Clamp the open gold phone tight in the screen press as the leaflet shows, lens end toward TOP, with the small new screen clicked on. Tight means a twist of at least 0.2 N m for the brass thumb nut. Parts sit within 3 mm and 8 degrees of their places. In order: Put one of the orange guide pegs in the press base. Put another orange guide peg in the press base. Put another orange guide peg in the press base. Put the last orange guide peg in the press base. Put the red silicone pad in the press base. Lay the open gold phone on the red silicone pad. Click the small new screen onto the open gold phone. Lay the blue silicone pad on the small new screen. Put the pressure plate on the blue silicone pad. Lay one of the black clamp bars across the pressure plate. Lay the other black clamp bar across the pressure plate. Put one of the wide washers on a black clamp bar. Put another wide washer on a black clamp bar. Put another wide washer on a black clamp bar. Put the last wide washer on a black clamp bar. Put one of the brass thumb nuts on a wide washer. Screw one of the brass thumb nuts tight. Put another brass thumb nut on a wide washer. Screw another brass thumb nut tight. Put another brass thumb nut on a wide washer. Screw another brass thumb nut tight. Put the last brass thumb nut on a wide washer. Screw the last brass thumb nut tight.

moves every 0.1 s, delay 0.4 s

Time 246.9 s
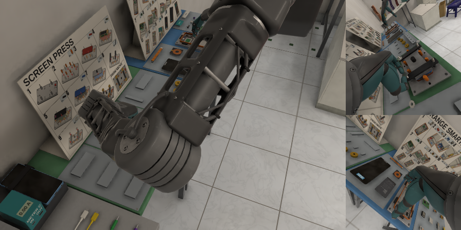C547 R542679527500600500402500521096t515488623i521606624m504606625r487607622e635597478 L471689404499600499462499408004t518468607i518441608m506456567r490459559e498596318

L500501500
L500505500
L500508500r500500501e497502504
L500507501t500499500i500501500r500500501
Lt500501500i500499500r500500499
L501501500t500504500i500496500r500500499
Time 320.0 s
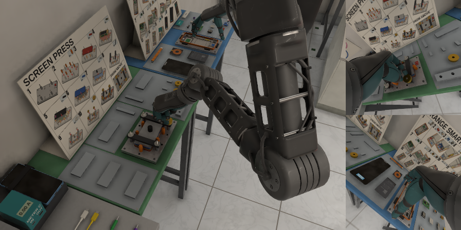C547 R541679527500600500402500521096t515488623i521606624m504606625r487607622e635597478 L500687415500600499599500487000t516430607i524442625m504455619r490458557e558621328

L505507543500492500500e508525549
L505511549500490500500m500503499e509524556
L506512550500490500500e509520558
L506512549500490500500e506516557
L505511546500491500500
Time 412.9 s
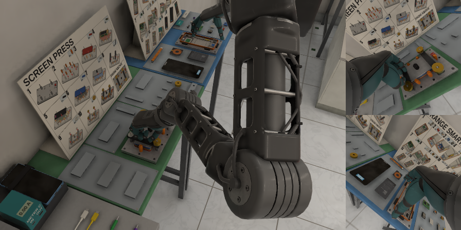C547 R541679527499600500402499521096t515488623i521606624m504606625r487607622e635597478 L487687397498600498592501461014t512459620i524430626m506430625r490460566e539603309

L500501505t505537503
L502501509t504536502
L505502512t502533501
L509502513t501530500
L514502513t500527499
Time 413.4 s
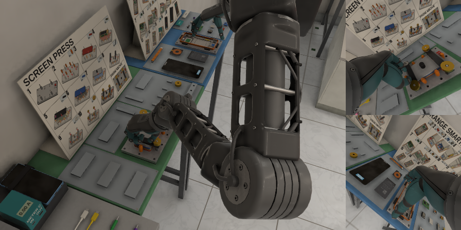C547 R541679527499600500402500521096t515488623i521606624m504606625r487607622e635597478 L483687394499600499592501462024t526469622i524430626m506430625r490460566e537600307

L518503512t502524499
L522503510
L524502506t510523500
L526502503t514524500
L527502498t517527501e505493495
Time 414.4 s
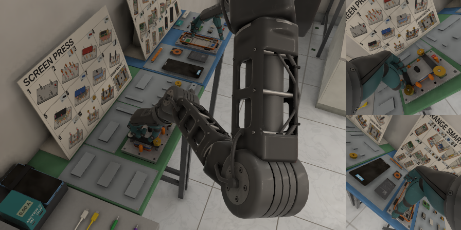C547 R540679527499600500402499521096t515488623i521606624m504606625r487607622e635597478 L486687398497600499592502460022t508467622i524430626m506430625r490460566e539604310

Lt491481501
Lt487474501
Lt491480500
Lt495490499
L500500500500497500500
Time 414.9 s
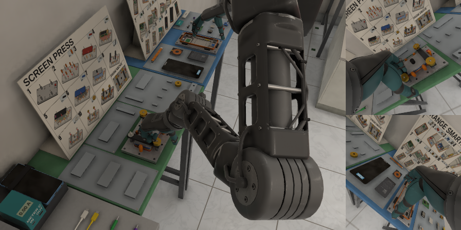C547 R541679528500600500402500521096t515488623i521606624m504606625r487607622e635597478 L493687395500600499592499461057t527502624i524430626m506430625r490460566e540599306

L501501500500482500500t499498499i500502499m500502499
L501502500500465500500t500499500i500501500m501500500
L502502501500455500500e542542535
L500501501499453500500i500499500
L499500501499453500500
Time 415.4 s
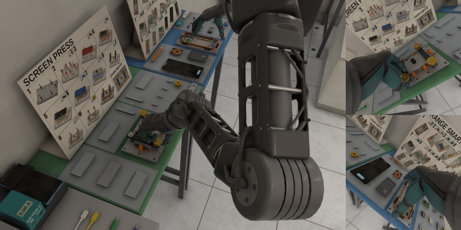C547 R542679527500600500402500521096t515488623i521606624m504606625r487607622e635597478 L493687394501600499594499465032t515477624i524430626m506430625r490460566e540599307

L499500500499453500500m499500500e532537555
L500500500499453500500
L499500500499453500500
L500501501499453500500e514526563
L500501501499456499500t500495500i500505500m500505500
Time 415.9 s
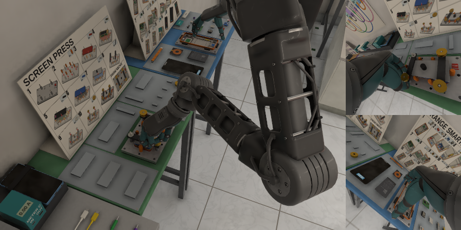C547 R542679527500600500402500521096t515488623i521606624m504606625r487607622e635597478 L494688395501600500591499541031t515476624i524430625m507430625r490460566e559618324

L499501501499471499500
Lt500495500i500505500m500505500
Lt500496500i500505500m500505500
Lt500496500i499500500m500505500
Lt500501500i500499500m500505500
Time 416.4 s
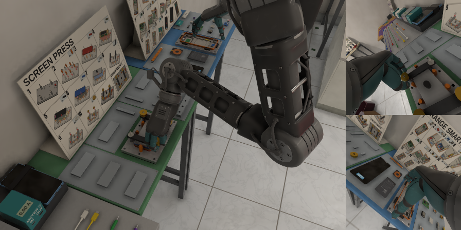C547 R542679527500600500402500521096t515488623i521606624m504606625r487607622e635597478 L494688395501600501534499594027t515474624i524432625m506432625r490460566e568632354

Lt500491497i499505498m500504498
Lt502475491i499514496m500511494r500500498
Lt503472489i498515495m500512493r500500497
Lt503471488i498515495m499513493
Lt504470487i497516494m499514493r500500497
Lt504469487r500500497
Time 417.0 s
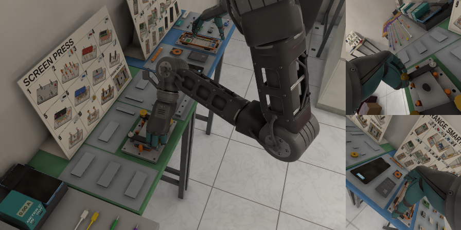C547 R542679527500600500402500521096t515488623i521606624m504606625r487607622e635597478 L494688395501600500530500595019t515471624i523436625m506437626r490460566e568633358

Lt505469486i497517494m500515493
Lt505468486r500499497
Lt505467485i498518494r500499497
Li498519493m499516492
L499499500t506466484r500499498
Lt506465483m499517492r500499498
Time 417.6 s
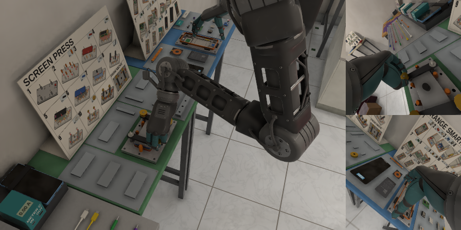C547 R542679527500600500402500521096t515488623i521606624m504606625r487607622e635597478 L494688395501600500531500595016t514468624i523437625m506438625r490460561e568633358

Lt506464483i496520493
Lt506462481i496521492m500518491r500499499
Lt507460478i496522490m500519490
L499499500500512501500i497523490
L499499500500533501500e494487454
L499499499501550500500
L499499500501557500500
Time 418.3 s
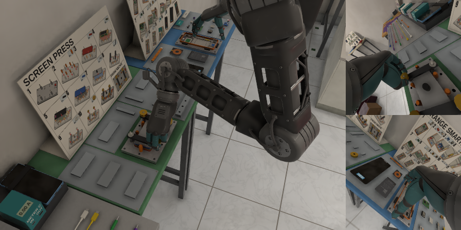C547 R542679527500600500402500521096t515488623i521606624m504606625r487607622e635597478 L494688395501600500531500595016t514468624i523437625m505439625r490458556e568633358

L498499501501559500500t500460479m500514493e469461427
L498499502501559501500t495461479i499525489
L498498503501558500500t491464481i498526489m501510495
L499498504502558500500t486465481m501506496e447448450
L499498504502559500500e442447460
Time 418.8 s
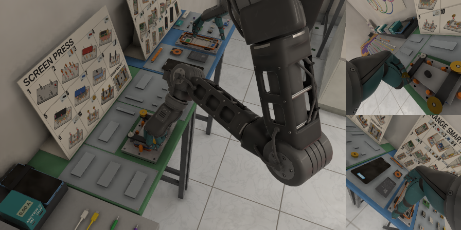C547 R542679527500600500402500521096t515488623i521606624m504606625r487607622e635597478 L494688394501600499579500562013t524467623i521436625m505443623r490457556e564625336

L499498505501559499500t482470483i499526490
L501498506501554499500t488468482i503528490m501509493
L503498506501544499500t488476486
L504498505501537499500
L504498503500534498500t487485492i491524491m501503500
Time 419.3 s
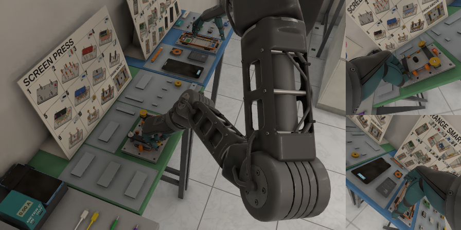C547 R542679527500600500402500521096t515488623i521606624m504606625r487607622e635597478 L493689393499600499594500465001t534458620i517434625m504451621r490457556e541600307

L504499502500530498500t487489495i492523492m500500502
L504499502501526499500t487493498i491520493m500497503
L504499501501525500500t487498501i490519494m500495504
L504499501500525500500t486505505i492517495m500491505
L504499500499526500500t486512507i497515496m501488507
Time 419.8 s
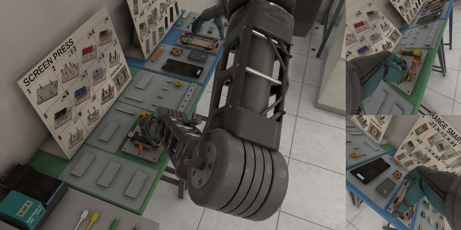C547 R541679527500600500402500521096t515488623i521606624m504606625r487607622e635597478 L492688394499600499543500410000t533441613i529439625m505460615r490457556e522586303

L503500499499528500500t486515508i497513497m501486508
L503500499500530499500t487517509m501485509
L500503497500531500500t489515507i498509497m501486507r500500501
L499503497500524500500t490515507m501487507r500501502
L499504497499512500500t491515507i499507498r500501503
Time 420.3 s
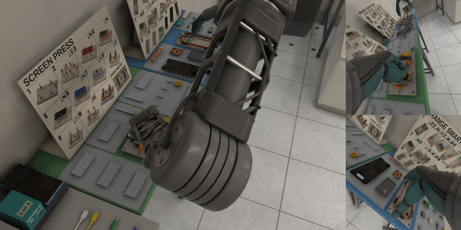C547 R542679527500600500402500521096t515488623i521606624m504606625r487607622e635597478 L492688395499600500500500400000t529440614i525436627m505464615r490457556e511583305

Lr500501504
Lt492512505i499509497m501492505
Li499509497m501492505r500500501
Lt492514506i499507498m501490506
Lt492521507i499500499m501484506r500501502
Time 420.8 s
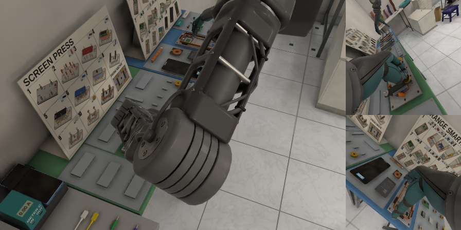C547 R542679527500600500402500521096t515488623i521606624m504606625r487607622e635597478 L493687395500600501459501409000t524445617i524438627m505455619r490458558e506585308

Lt492529507i500493499m501480506r500501505
Lt492531508i500492499r500501505
Lt492534507i500493499m501476506r500501504
Lt492534506m500479505
Lt492537506m500487503r500500501
Lt491539505m499500500
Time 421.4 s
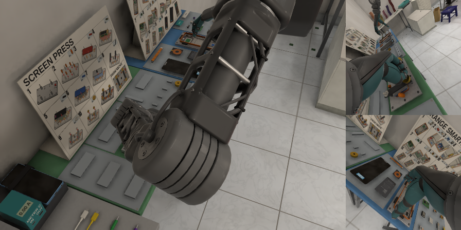C547 R542679527500600500402500521096t515488623i521606624m504606625r487607622e635597478 L494686395500600501458501409000t522448618i524437626m506450620r490459562e506585308

Lt491541504m500505499
Lt491544503
L494508492499492501500t491544503
L494507491498479501500t491544503
L494507490498470501500t491543503
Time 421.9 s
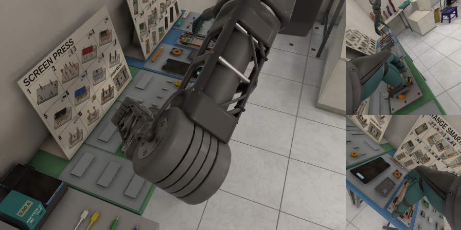C547 R542679528500600500402500521096t515488623i521606624m504606625r487607622e635597478 L494686396501600501459501409017t518460619i524430625m506425626r490460566e506585308

L499509493499468500500t495528501
L502502502501471500500t503485501e517499493
L501499501501474500500t506474502
L501500499500475500500t505475501e523506494
L501500500500475500500
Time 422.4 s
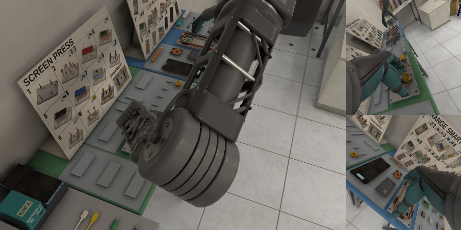C547 R541679527500600500402500521096t515488623i521606624m504606625r487607622e635598478 L493687394500600499481499402054t510499623i524430625m506430625r490460566e509583306

L501500500500474500500
L500500500500471500500t501498500
L500500500500469500500
L500500500499465500500
L499500501499457500500
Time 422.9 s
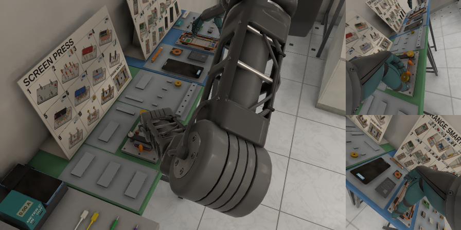C547 R542679527500600500402500521096t515488623i521606624m504606625r487607622e635597478 L494688394500600500528499404033t514478625i524430625m506430625r490460566e519585303

L499501501500449500500
L501500501500445501500
L501500500499444500500e561550541
L500501501499443500500
L500502502499448500500t500494500i500504500m500505500e545545558
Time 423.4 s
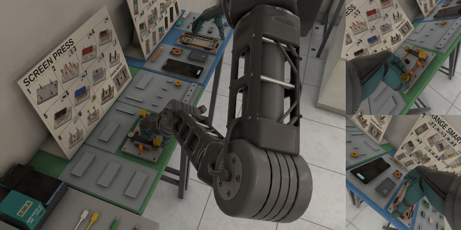C547 R542679527500600500402500521096t515488623i521606624m504606625r487607622e635597478 L493687395501600499577499437032t515477625i524430625m506430625r490460566e535594304

L502502502499468500500
Li500504500m500505500
L499500500t500495500i500504500m500505500
Lt500500499i500504500m500505500
Li500505500m500505500
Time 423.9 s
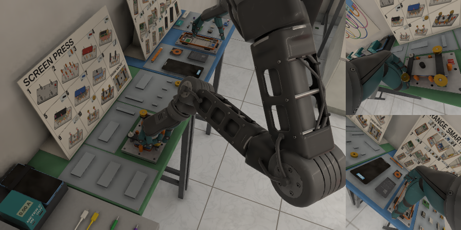C547 R542679527500600500402500521096t515488623i521606624m504606625r487607622e635597478 L494688394500600500596499528030t515476625i524431625m506430625r490460566e563617325

Lt501489497i499504499m500504498r500500499
Lt503471490i498511496m499511494r500500497
Lt505457480i497518492m499518490
Lt506456477i497521491m499521489r500500497
Lr500500497
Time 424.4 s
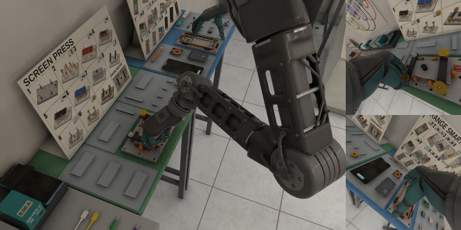C547 R542679527500600500402500521096t515488623i521606624m504606625r487607622e635597478 L494688395500600499593500538021t515472624i524436626m506437626r490460566e565619329

hold
Lt511459478i496521491r500500497
Lr500499497
hold
L499500503500503500500t512459478m495521489r500499497
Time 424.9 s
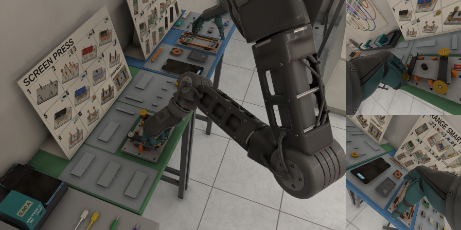C547 R542679527500600500402500521096t515488623i521606624m504606625r487607622e635597478 L494688394500600499593500538014t511467623i525438625m509438625r490460562e565619329

L499500503501516500500
L499500503501529500500
L500500503501536500500t512458477r500499499
L500500504501534500500
L501500505501522500500m496517490r500499499
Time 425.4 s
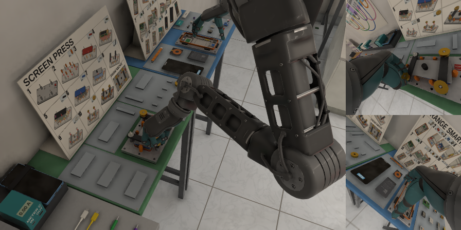C547 R542679527500600500402500521096t515488623i521606624m504606625r487607622e635597478 L494688394500600499593500537014t511467623i525438625m510438625r490459558e565619329

L501500506
Lt501458477i496523490m496515491
hold
L502499507502504499500
L501500507502517499500
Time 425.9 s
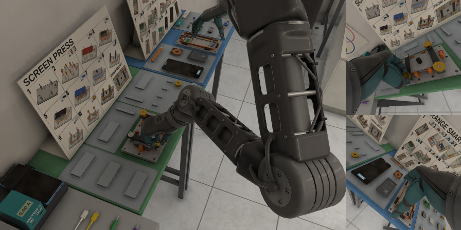C547 R542679527500600500402500521096t515488623i521606624m504606625r487607622e635597478 L493688393500600498599500489014t522468624i524436625m509442624r490457556e553607313

L501500507501530500500
L502499507501537500500t499458477m496514492
L503499507502535500500
L503499506502522500500
Lt496460479m500511494
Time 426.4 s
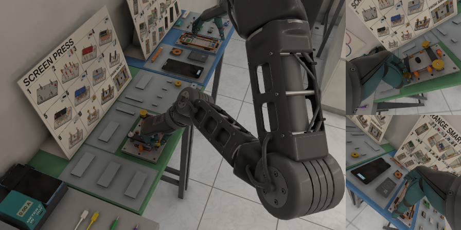C547 R542679527500600500402500521096t515488623i521606624m504606625r487607622e635597478 L493688393501600498598499479014t522468624i525436625m509443623r490457556e550605311

hold
Lt494461479i494525490
L502499505t497471487i495518494m500508496
Lt498491498i499506499m500502499
Lt500501500i502499500m500499500
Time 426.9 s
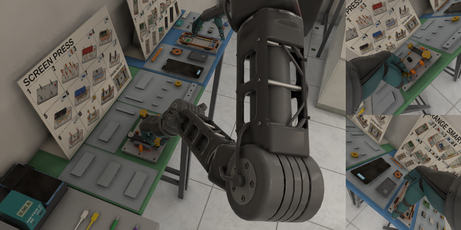C547 R542679527500600500402500521096t515488623i521606624m504606625r487607622e635597478 L493688393500600499580500440011t524466623i526435625m505444623r490457556e537595304

Lt499503500i501497500m500497500
Lt499506499i500495499m500493500r500500501
Lt494509500i499492499m500487501r500502505
Lt491508501i499497500m501486502r500501505
Lt492504501i498501501m501488502r500501505
L500500500500496500500m501497501r500501505
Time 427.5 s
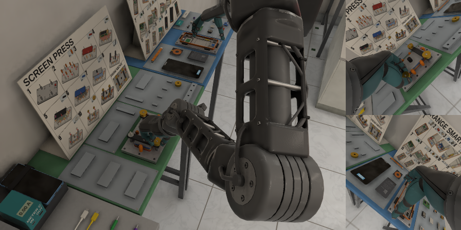C547 R542679527500600500402500521096t515488623i521606624m504606625r487607622e635597478 L493688393500600499580500440015t525469624i526433626m505443623r490457556e537594304

L500499500500480500500i499502500m500501500r500501505e517514507
L501499501500462499500t499499500m500503500
L501499501500452499500m500502500
L500500500499450500500
L499501500499451500500e548544549
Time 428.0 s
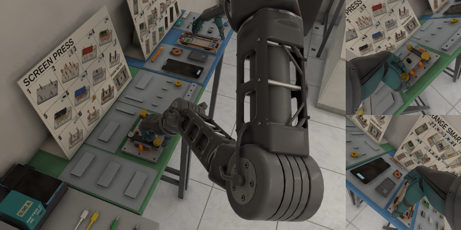C547 R542679527500600500402500521096t515488623i521606624m504606625r487607622e635597478 L493688394500600500581500441034t516477624i524430626m506427625r490459562e538595304

L500501500499455500500t500495500i500505500m500505500
L500501500499472500500
L501500500499489500500i500505500m500505500
Lt500496500i500505500m500502500
Lt500496500i500505500m500499500
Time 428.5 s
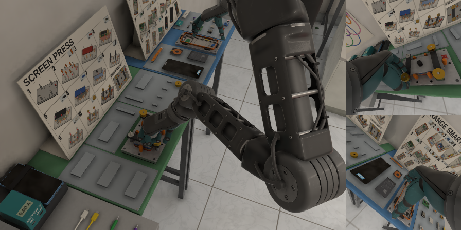C547 R542679527500600500402500521096t515488623i521606624m504606625r487607622e635597478 L494688395501600500599499514031t515476624i524430625m506430625r490460566e560614320

Lt499500500i500501500m500501500
L500501500t501486495i498507497m500508497r500500499
Lt503472489i497514495m499515494r500500497
Lt505463482i497519492m499518491
Lt504468486i498517494m499516493r500500497
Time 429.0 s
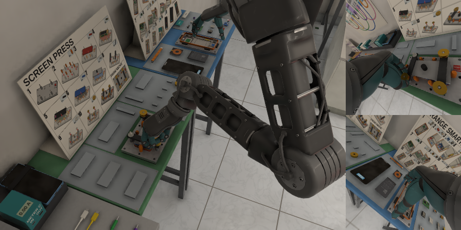C547 R542679527500600500402500521096t515488623i521606624m504606625r487607622e635597478 L494688395501600500593500538021t515471625i524436626m506434625r490460566e566620329

Lt503471488i498516494m500515494r500500497
hold
Lr500499497
L500500500500503500500
L500500500500516500500r500499497
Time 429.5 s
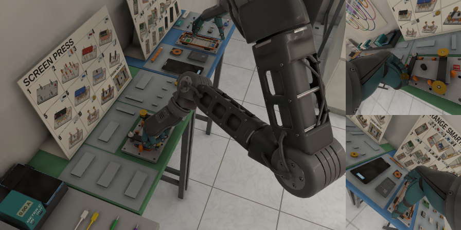C547 R542679527500600500402500521096t515488623i521606624m504606625r487607622e635597478 L494688395501600500593500538016t516468624i525438625m506437625r490460562e566620329

L500500500500529500500t503469486i496516494m498516493e475477465
L500500499500536500500t503465483i496518493m498517492r500499498
L500500500501533500500t501461480i496521492m499518491r500499498
L500500500501521500500t499460478i497523490
Lt496461479r500499499
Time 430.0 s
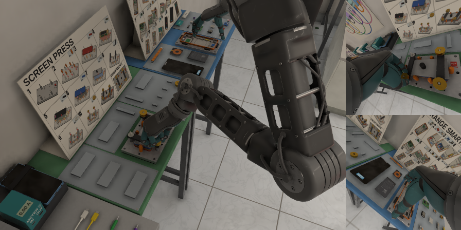C547 R542679527500600500402500521096t515488623i521606624m504606625r487607622e635597478 L494688395500600499597500524016t517469624i525438625m507437625r490458558e564618327

hold
Lt493461479m499515492
L501500501500504500500
L500500500500516500500t493462479i494520491
L499500499500529500500t493463480i494519492m500518491
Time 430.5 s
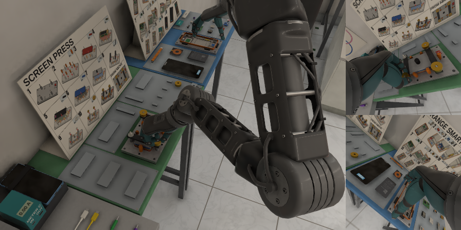C547 R542679527500600500402500521096t515488623i521606624m504606625r487607622e635597478 L493688394500600499599500487013t524467623i525437625m506440624r490457556e553607313

L499499499500536500500
L500499498500534500500
L500499498500522500500t489464480i497521490
hold
Lt495470483i499519492m500519490
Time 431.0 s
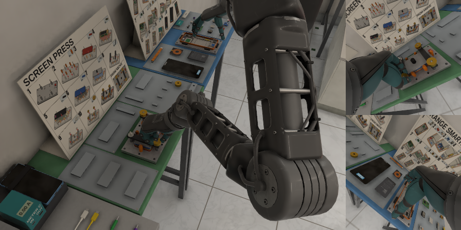C547 R542679527500600500402500521096t515488623i521606624m504606625r487607622e635597478 L494688395500600499592500461011t524465623i523439625m504439624r490457556e547602309

L498501491i500518493m499521490
Lt498480488m500520490
Lt495494497i499511496m499511494r500501503
Lt491514505i502496500m497499498r500501505
Lt489528508i502487502m498489501r500504508
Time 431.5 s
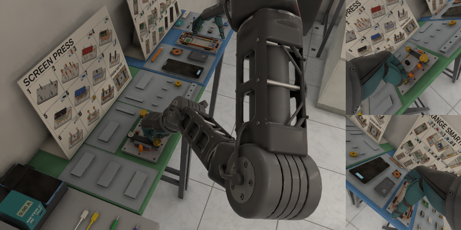C547 R542679528500600500402500521096t515488623i521606624m504606625r487607622e635597478 L494688396500600500579501439000t526449617i521443623m505439624r490457556e537595305

Lt488532508i502488501m500487501r500502507
Lt485537508m499488502r500501505
Lt483539507m499496501r500500503
L502505491t481541505
Lt479542504
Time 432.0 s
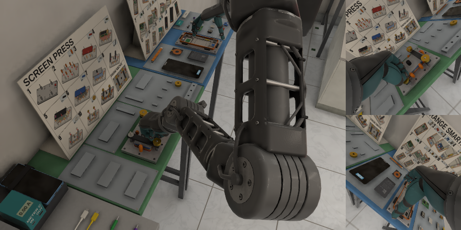C547 R542679528500600500402500521096t515488623i521606624m504606625r487607622e635597478 L493687396500600501579501439000t526451617i523435625m507436624r490460562e537595304

Lt478541503
L502507487497498499500t477540502
L503508486497492499500t476539501
L503508485497485499500t475539500
L502504492499481500500t486518498e518513507
